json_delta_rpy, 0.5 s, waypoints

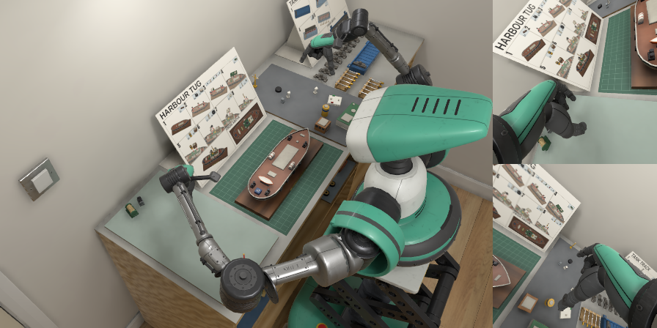R 468 -346 256, 1 1 -100, 100 -1 1, 72, tips 15 -12 123, 15 105 124, 6 44 74, -9 40 66, -21 39 60. L 587 229 99, -2 0 -100, -61 79 1, 34, tips 15 -13 124, 15 -80 125, 6 -44 74, -10 -40 66, -22 -39 59. Base. Camera 26 771 1155, 35 -53 -77, -84 -55 0

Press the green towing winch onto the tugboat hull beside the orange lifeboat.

{"right": {"position": {"x": 0.1, "y": -0.1, "z": 0.4}, "thumb": {"thumb_x": -0.2, "thumb_y": 0.3, "thumb_z": 0.1}, "index": {"index_x": 0.4, "index_y": 0.2, "index_z": 0.5}, "middle": {"middle_x": 0.0, "middle_y": -0.1, "middle_z": 0.5}, "ring": {"ring_x": -0.1, "ring_y": -0.4, "ring_z": 0.4}, "little": {"little_x": 0.3, "little_y": -0.4, "little_z": 0.2}}, "left": {"position": {"x": 139.5, "y": 111.1, "z": -31.6}, "rotation": {"roll": -0.1, "pitch": 0.0, "yaw": 33.4}, "grip": 0.36, "thumb": {"thumb_x": 0.3, "thumb_y": -0.3, "thumb_z": 0.0}, "index": {"index_x": 0.0, "index_y": 0.1, "index_z": 0.0}, "middle": {"middle_x": 0.0, "middle_y": 0.0, "middle_z": 0.1}, "ring": {"ring_x": -0.1, "ring_y": -0.5, "ring_z": -0.4}, "little": {"little_x": 0.2, "little_y": 0.0, "little_z": 0.1}}}
